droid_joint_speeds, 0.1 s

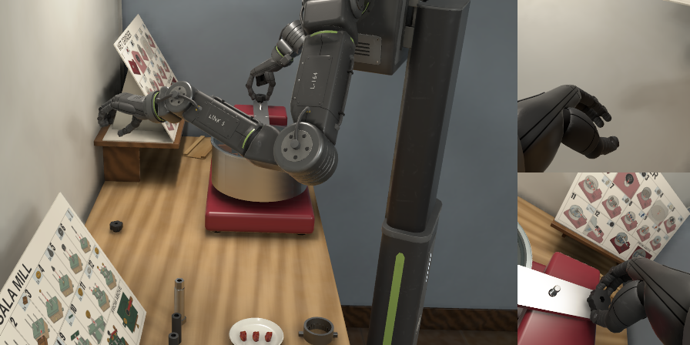R joints 39 70 -77 135 16 -65 77, 380 -223 248, -2 0 -100, 100 4 -2, 24, tips 10 22 104, 20 59 105, 5 58 104, -8 34 48, -18 33 44. L joints -14 39 -1 121 3 -34 36, 500 310 304, 58 0 -82, -82 0 -58, 22, tips 12 -22 104, 18 -57 106, 3 -57 106, -11 -58 102, -23 -59 92. Torso joints 925. Base. Camera -277 1420 795, 34 -85 -40, -92 -39 5

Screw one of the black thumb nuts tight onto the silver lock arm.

[0.18, 0.47, -0.11, -0.10, 0.43, 1.39, -1.29, 0.69, -0.009, -0.016, 0.002, -0.001, 0.010, 0.001, -0.002, 0.009, 0.002, 0.000, 0.000, 0.000, 0.000, 0.000, 0.000, -0.01, 0.00, 0.00, 0.01, 0.00, 0.00, 0.00, 0.72, 0.000, 0.000, 0.000, 0.000, 0.000, 0.000, 0.000, 0.000, 0.000, 0.000, 0.000, 0.000, 0.000, 0.000, 0.000, 0.001, 0.000, 0.000, 0.00]
